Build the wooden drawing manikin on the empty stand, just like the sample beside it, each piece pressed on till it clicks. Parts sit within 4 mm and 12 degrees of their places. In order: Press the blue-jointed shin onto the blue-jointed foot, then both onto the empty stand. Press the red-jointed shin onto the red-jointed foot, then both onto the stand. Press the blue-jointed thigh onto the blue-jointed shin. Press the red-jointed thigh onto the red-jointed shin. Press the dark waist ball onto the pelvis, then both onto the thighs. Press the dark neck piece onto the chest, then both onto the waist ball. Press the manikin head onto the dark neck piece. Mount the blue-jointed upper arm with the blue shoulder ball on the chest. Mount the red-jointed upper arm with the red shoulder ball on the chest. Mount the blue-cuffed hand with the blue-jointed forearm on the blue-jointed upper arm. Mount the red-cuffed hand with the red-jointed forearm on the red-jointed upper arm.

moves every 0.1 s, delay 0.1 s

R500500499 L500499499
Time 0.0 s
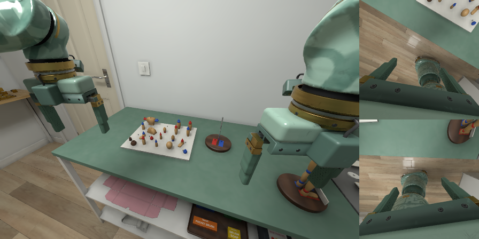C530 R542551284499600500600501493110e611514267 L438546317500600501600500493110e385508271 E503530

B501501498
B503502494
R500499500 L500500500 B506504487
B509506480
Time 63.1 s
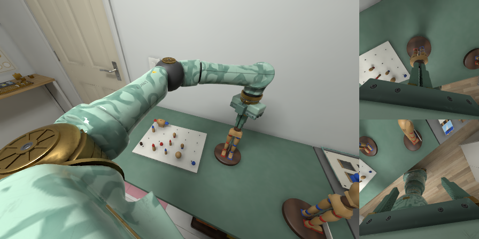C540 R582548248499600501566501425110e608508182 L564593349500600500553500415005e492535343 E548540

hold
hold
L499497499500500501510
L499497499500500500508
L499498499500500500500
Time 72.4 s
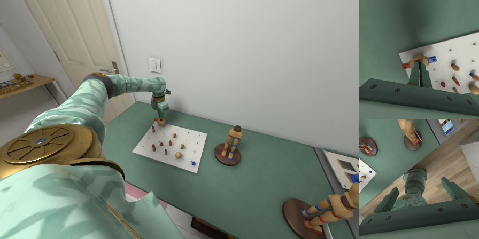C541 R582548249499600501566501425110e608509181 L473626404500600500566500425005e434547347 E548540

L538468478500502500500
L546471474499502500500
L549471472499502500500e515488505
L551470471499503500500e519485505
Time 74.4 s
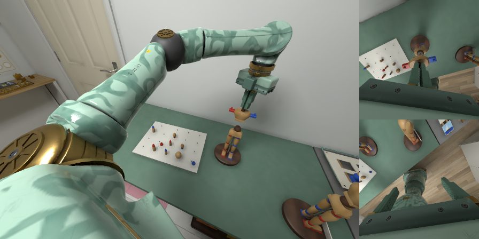C540 R582548249499600501566501425110e608508182 L564569349499600500554500416005e492519340 E548540

L501508501
L500506501
L500504501
hold
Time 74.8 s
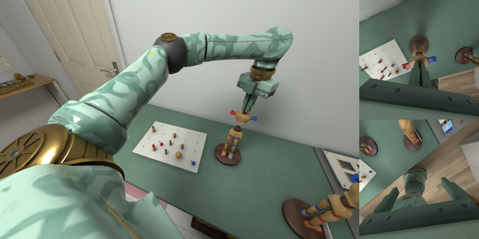C540 R582548249499600501566501425110e608508182 L565572350500600500554500416005e494521340 E548540

L500500500
hold
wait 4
L498499499
hold
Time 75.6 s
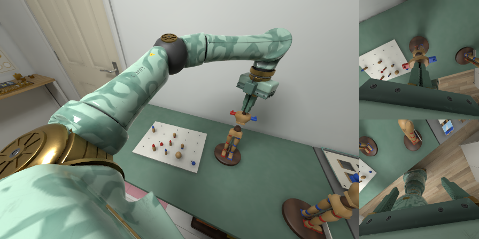C540 R582548249499600501566501425110e608508182 L565573350499600500554500416005e494521340 E548540

hold
hold
L498504499500501500500
L497508498
L498510499
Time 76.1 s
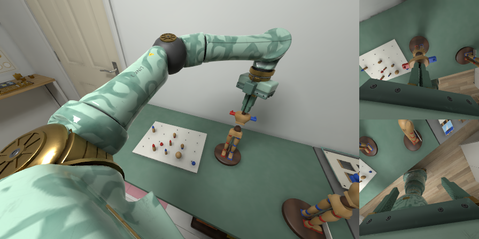C540 R582548249499600501566501425110e608508182 L564573350499600500554500416005e493521340 E548540

L500509500
L500510501
L499511500
L499512499
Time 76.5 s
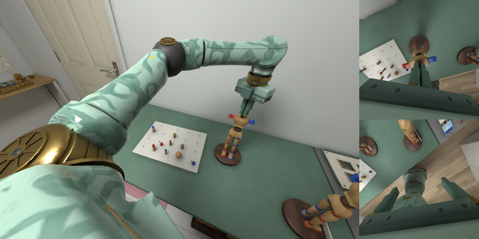C540 R582548249499600501566501425110e608508182 L564577350500600500554500416005e493523341 E548540

L499513500
L499514500
L499512500
L499505501
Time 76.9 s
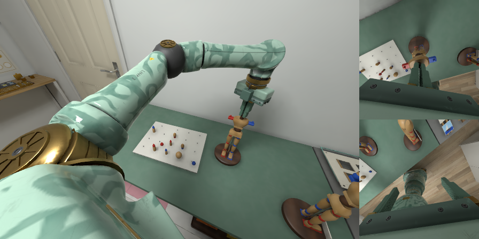C540 R582548249500600501566501425110e609509183 L565579350501600501554500416005e493525342 E548540

L499498501
L499497500
L499496500
hold
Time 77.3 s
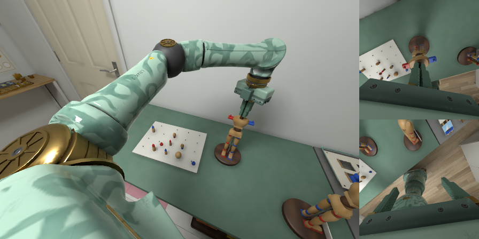C540 R582548249499600501566501425110e608508182 L564578349500600500554500416005e493524341 E548540

hold
L499497499500500500510
L499497499500500500508
hold
